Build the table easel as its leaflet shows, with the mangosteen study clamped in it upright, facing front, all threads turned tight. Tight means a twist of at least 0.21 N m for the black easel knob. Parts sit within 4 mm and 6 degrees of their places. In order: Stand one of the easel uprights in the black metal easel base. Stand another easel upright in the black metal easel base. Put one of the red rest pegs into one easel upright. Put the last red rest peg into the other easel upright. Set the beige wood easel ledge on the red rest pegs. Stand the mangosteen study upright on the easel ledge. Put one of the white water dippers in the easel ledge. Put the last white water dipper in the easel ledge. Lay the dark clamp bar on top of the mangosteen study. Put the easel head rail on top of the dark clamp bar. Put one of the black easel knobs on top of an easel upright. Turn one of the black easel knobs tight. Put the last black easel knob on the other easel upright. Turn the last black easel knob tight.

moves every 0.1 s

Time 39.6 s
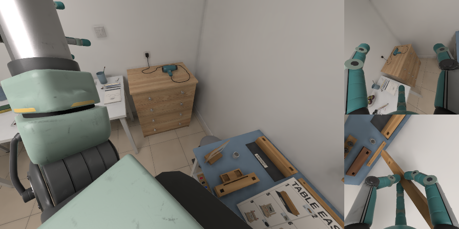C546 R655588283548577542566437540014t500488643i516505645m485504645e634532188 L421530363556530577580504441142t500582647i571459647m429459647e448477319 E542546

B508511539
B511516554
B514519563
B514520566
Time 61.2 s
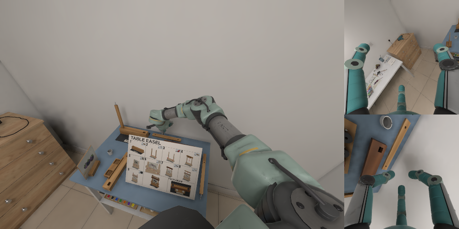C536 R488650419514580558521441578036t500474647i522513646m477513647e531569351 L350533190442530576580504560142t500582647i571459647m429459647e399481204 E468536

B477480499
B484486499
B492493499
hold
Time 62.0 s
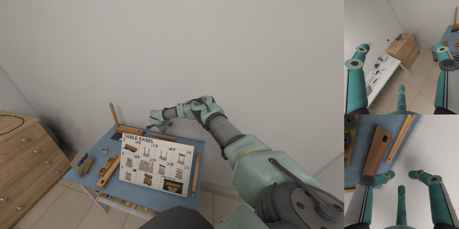C536 R489651418515580558520441578036t500474647i522513646m477513647e534569351 L350534190442531576580503560142t500582647i571459647m429459647e402481203 E468536

hold
hold
hold
hold
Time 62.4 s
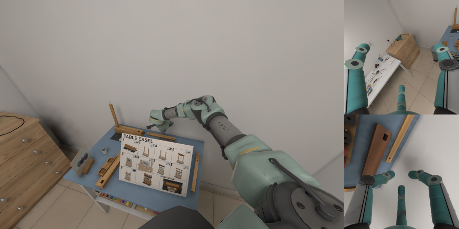C536 R488650418515580558521440578036t500474647i522513646m477513647e532569351 L350534190442530576580504560142t500582647i571459647m429459647e400481203 E468536

hold
hold
R502498499
R502498499t500498500i502501500m499501500
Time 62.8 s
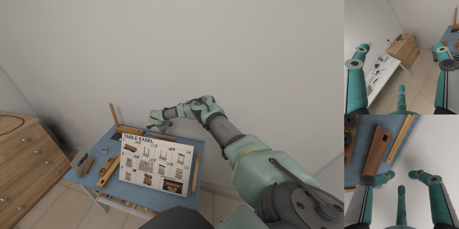C536 R489650418515580558521441578036t500474647i522513646m477513647e533569351 L350534190442530576580504560142t500582647i571459647m429459647e401481203 E468536

R503499499499502501500
R504500498498504503500
R507501498496508506500
R511502497495510509500
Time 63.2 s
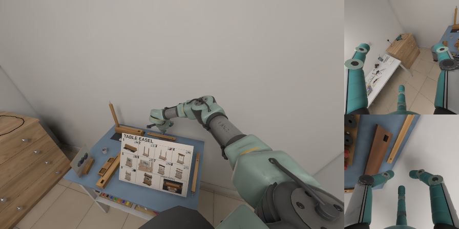C536 R489651418515582555526443578039t500472647i524514647m476514647e533569351 L350534190442530576580504560142t500582647i571459647m429459647e401481203 E468536

R514502496493512512500
R516503495491513515500
R517504495490513517500
R519506495490512517500
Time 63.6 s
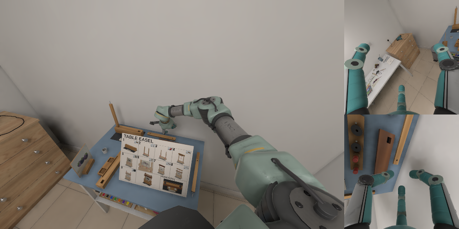C536 R494652416509589545545456578040t500472647i524514647m476514647e541570352 L350534190442530576580504560142t500582647i571459647m429459647e401481203 E468536

R519506495491511518500
R519506494491511518500
R519505494491511519500
R518505494491511519500
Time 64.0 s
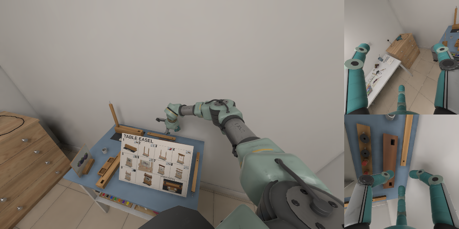C536 R499655414495594535563476574040t500472647i524514647m476514647e552573351 L350534190442530576580504560142t500582647i571459647m429459647e400481203 E468536

R519506495492511519500
R519506494492512518500
R519506494492512518500
R519506494492512518500
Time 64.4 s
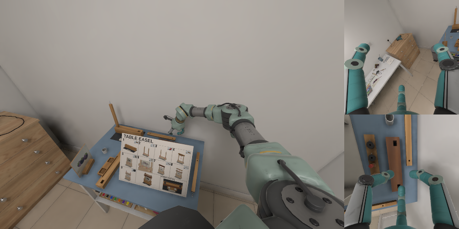C536 R505657413479594527575498566040t500472647i524514647m476514647e563576349 L350534190442530576580504560142t500582647i571459647m429459647e400481203 E468536

R519507494492513518500
R519506493493513518500
R518506493493514518500
R518506492493514518500
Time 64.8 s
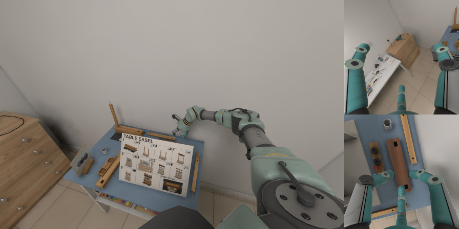C536 R511660411463590523583520552040t500472647i524514647m476514647e573581345 L350534190442530576580504560142t500582647i571459647m429459647e400481203 E468536

R517507492493514517500
R517507492493514517500
R517506492493515516500
R516506492493515516500
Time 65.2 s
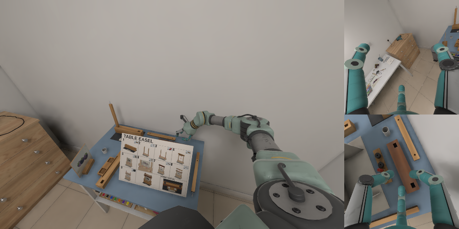C536 R516663408450583523584541535040t500472647i524514647m476514647e581585340 L350534190442530576580504560142t500582647i571459647m429459647e400481203 E468536

R516506491493516515500
R515506491493515515500
R515505491493516515500
R514505490492516514500
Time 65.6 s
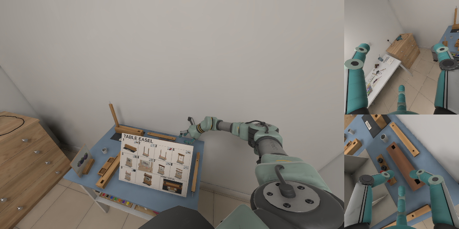C536 R521665406440576526580558516040t500472647i524514647m476514647e587589335 L350534190442530576580504560142t500582647i571459647m429459647e400481203 E468536

R514505490492517514500
R514505490492517513500
R513506489492517513500
R513505489492517512500
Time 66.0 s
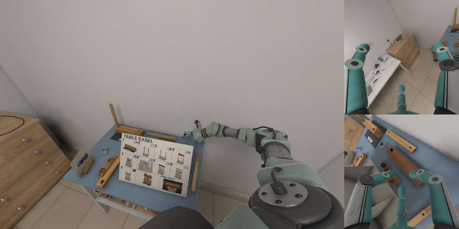C536 R525667403435569532571570494040t500472647i524514647m476514647e593592330 L350534190442530576580504560142t500582647i571459647m429459647e400481204 E468536

R512505489492518512500
R511505489492518511500
R511505488491518510500
R511505488491518510500
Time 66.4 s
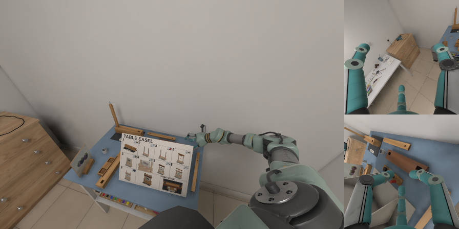C536 R529669400434564540558577473040t500472647i524514647m476514647e598594325 L350534190442530576580504560142t500582647i571459647m429459647e400481204 E468536

R510504488490519509500
R509505487490519509500
R509504487490519508500
R508504486489519508500
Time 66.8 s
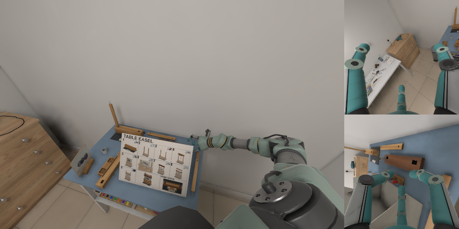C536 R532671396437562547541578452040t500472647i524514647m476514647e602593322 L350534190442530576580504560142t500582647i571459647m429459647e400481204 E468536

R508504486489519507500
R507503487488519507500
R507504486488519506500
R507503487488519505500
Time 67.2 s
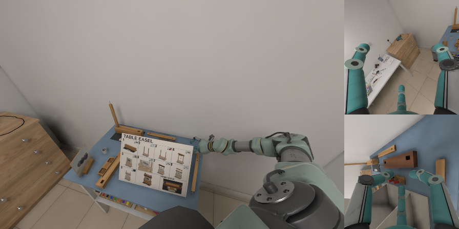C536 R535673392443564552522572434040t500472647i524514647m476514647e604588323 L350534190442530576580504560142t500582647i571459647m429459647e400481204 E468536

R507503486487519504500
R506503486487518503500
R506503486487518503500
R505504485486518502500
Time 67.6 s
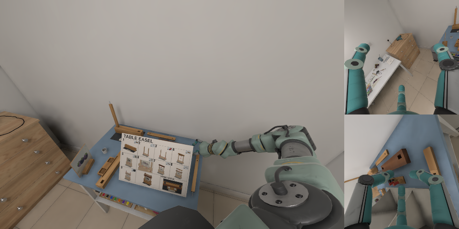C536 R537674388451569553502562422040t500472647i524514647m476514647e604582326 L350534190442530576580504560142t500582647i571459647m429459647e400481204 E468536

R505504485485518501500
R505503485485518501500
R504503485485518501500
R504503485485518500500
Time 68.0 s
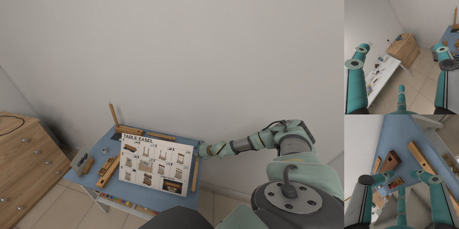C536 R539676383461578550483547414040t500472647i524514647m476514647e602578329 L350534190442530576580504560142t500582647i571459647m429459647e400481204 E468536

R503504485484517499500
R502503485484517499500
R502503485483516498500
R502503485483516498500
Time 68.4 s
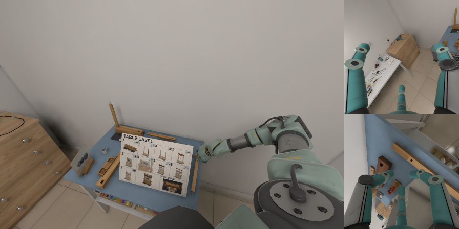C536 R541678378472587541466531411040t500472647i524514647m476514647e600576331 L350534190442530576580504560142t500582647i571459647m429459647e400481204 E468536

R501504485483515498500
R501504486484515497500
R501504486483515497500
R500504486483515496500
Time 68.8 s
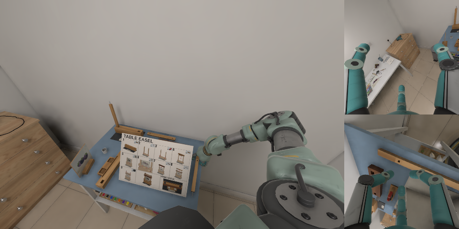C536 R541680373481594528451515414040t500472647i524514647m476514647e596574335 L350534190442530576580504560142t500582647i571459647m429459647e400481204 E468536

R500505485483515496500
R499506485484515496500
R498506486484514496500
R497505487486513496500
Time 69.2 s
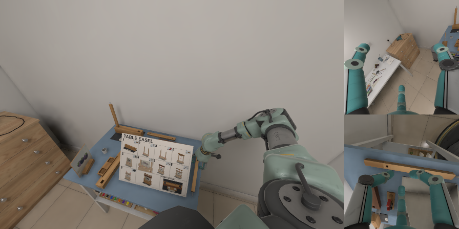C536 R542683368489599512437502423040t500472647i524514647m476514647e591574338 L350534190442530576580504560142t500582647i571459647m429459647e400481204 E468536

R497504490489510497500
R498502492493507498500
R500501495496504499500
hold
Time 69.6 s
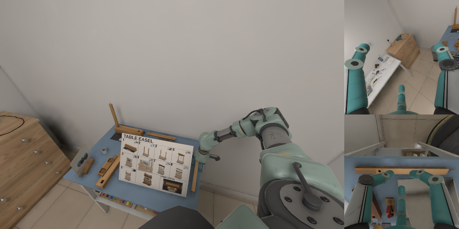C536 R541684365493600502429496429040t500472647i524514647m476514647e588574340 L350534190442530576580504560142t500582647i571459647m429459647e400481204 E468536

hold
hold
R500500499
R500504499
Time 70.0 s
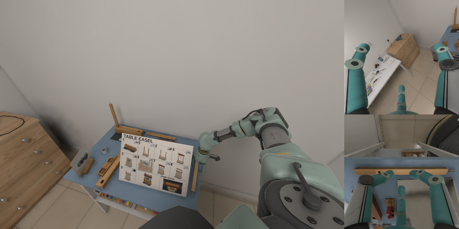C536 R541684365493600502429496430040t500472647i524514647m476514647e588574340 L350534190442530576580504560142t500582647i571459647m429459647e400481204 E468536

R500510499
R500518499500500499500
R500524499
R501524499
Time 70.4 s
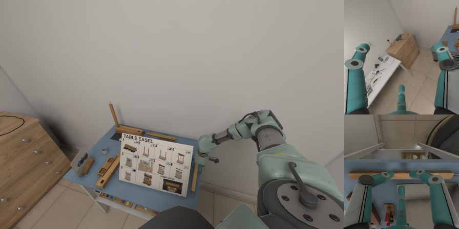C536 R541691365494600501429496430040t500472647i524514647m476514647e585578341 L350534190442530576580504560142t500582647i571459647m429459647e400481204 E468536

R501520499
R501514500
R500509499
hold
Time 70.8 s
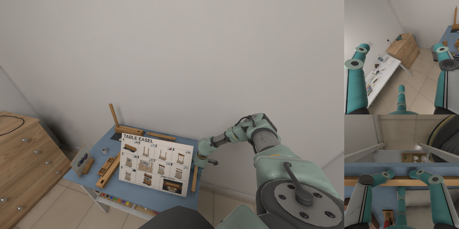C536 R541696365494600502429497430039t500473647i524514646m476514647e582582341 L350534190442530576580504560142t500582647i571459647m429459647e400481204 E468536

R501501499500501500500
hold
Rt500504500i497498500m504498500
Rt500505500i496498500
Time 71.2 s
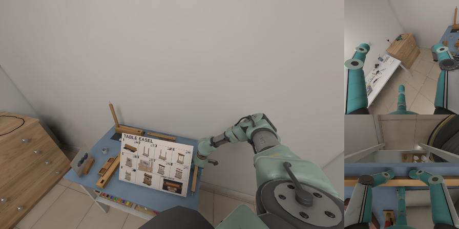C536 R541696366494600502428497430037t500474647i523514646m477513647e582582341 L350534190442530576580504560142t500582647i571459647m429459647e400481204 E468536

R500501498t500505500m504497500
Rt500505500i496498500m504497500
Rt500505500i496498500m504497500
Rt500505500i496498500m501500500
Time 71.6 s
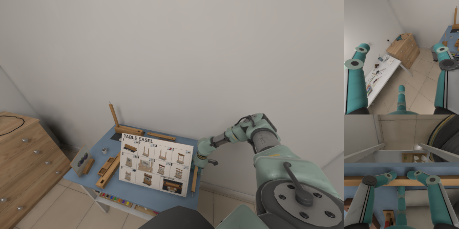C536 R541696365494600502428497430028t500479647i520511647m480511647e582582341 L350534190442530576580504560142t500582647i571459647m429459647e400481204 E468536

Rt500499500i496497500
Ri496497500m500500499
Ri495498500
Ri495498500
Ri495498500
Ri495498500
Ri495498500
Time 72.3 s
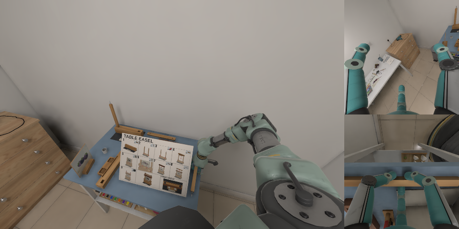C536 R541696365494600501428497430026t500478647i514507647m478512647e582582341 L350534190442530576580504560142t500582647i571459647m429459647e400481204 E468536

Rt500501500i498500499m503499499
Rt500507497i491496495m510495496
Rt500512495i485493491m517491492
Rt500514493i481490488m521489489
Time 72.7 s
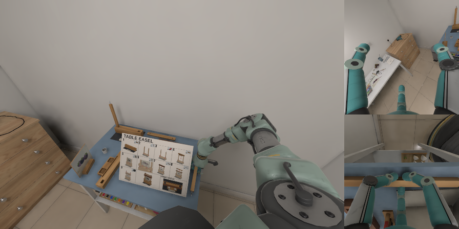C536 R541696365494600501428497430018t500483644i510502644m480511646e582582341 L350534190442530576580504560142t500582647i571459647m429459647e400481204 E468536

Rt500511495i483493490
hold
R501497499t500507497i487499494
R501494499i488500494
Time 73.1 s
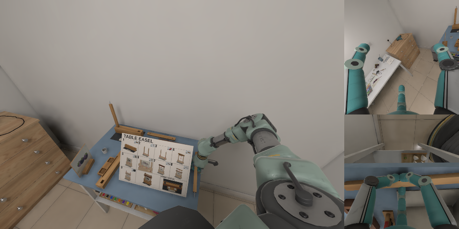C536 R541696365494600501428497430014t500487643i508497642m481513646e582582341 L350534190442530576580504560142t500582647i571459647m429459647e400481204 E468536

R501489499m519487490
R500484499i487501494
R500478499i487502494m518486490
R500474500
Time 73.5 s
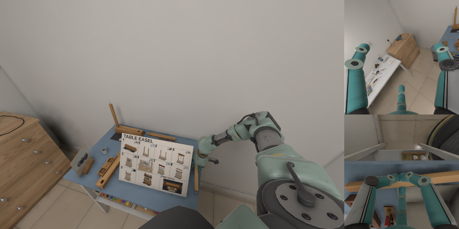C536 R541691365494600502428497430014t500486643i508497642m481512646e584579341 L350534190442530576580504560142t500582647i571459647m429459647e400481204 E468536

R500476499
R500481499m518486490
R500488499
Ri486503494
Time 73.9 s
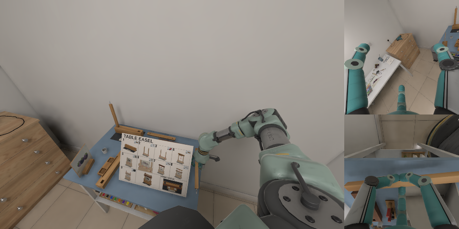C536 R541685365494600502428497430014t500486643i508497642m481512646e587575340 L350534190442530576580504560142t500582647i571459647m429459647e400481204 E468536

hold
Rm518486490
hold
Rm518485490
Ri486504494
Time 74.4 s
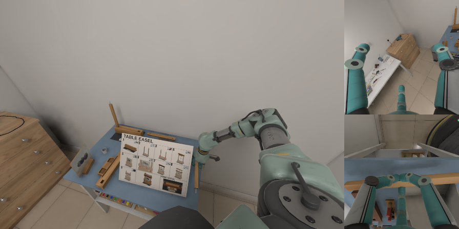C536 R541685365494600501428497430014t500486643i508497642m480512646e587575340 L350534190442530576580504560142t500582647i571459647m429459647e400481204 E468536

Rm518485489
R500497501501499500500
R498494506502497500500
R495488516503495501500
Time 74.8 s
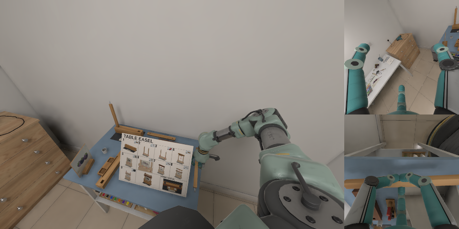C536 R541684366494600503430497429014t500486643i507497642m480511646e587575340 L350534190442530576580504560142t500582647i571459647m429459647e400481204 E468536

R491480527505492502500e493491506
R487473537507488502500
R484468543509485502500
R483465545510484501500
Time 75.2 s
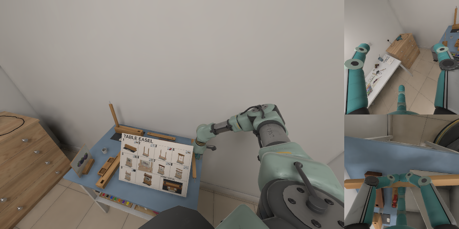C536 R536676379491599509440502420014t500486643i507497642m480511646e585572342 L350534190442530576580504560142t500582647i571459647m429459647e400481204 E468536

R481462544511483501500
R480461540512483500500
R479461536512482500500
R479461532513483500500i486505494
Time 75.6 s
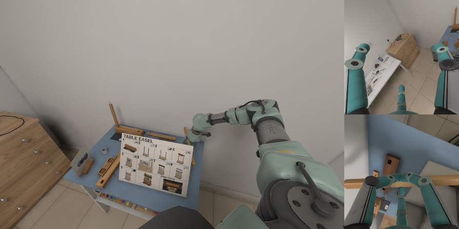C536 R529663393487597520458513410014t500486643i507497642m480511646e583568344 L350534190442530576580504560142t500582647i571459647m429459647e400481203 E468536

R479461527513483499500
R478460522513483499500
R477461518512483498500e494486504
R477461513512483498500e494484504
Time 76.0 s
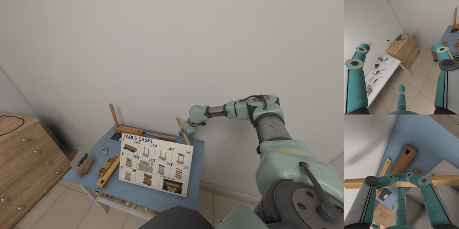C536 R521650401483593531477527407014t500487643i507498642m480511646e582564345 L350534190442530576580504560142t500582647i571459647m429459647e400481203 E468536

R476461509513483497500e494485504
R476461504513484497500
R476462499513484497500
R476462494513484496500
